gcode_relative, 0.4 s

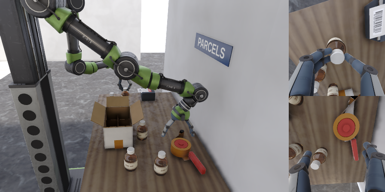R 623 -274 162, 0 0 -100, 100 0 0, 126, tips 0 -75 146, 12 74 147, -12 74 147. L 386 418 112, 7 -3 -100, 93 -36 7, 29, tips 0 26 146, 12 -20 147, -12 -21 147. Base. Camera 340 -1038 744, 13 89 -43, 99 -13 3

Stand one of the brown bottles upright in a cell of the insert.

T2 G91 G1 X-0.1 Y-0.2 Z7.3 A0.0 B0.0 C0.0 S10.4
T2 M100 (thumb) 0.0 -22.5 -8.5
T2 M100 (index) 0.0 14.5 -5.9
T2 M100 (middle) 0.0 14.6 -5.8
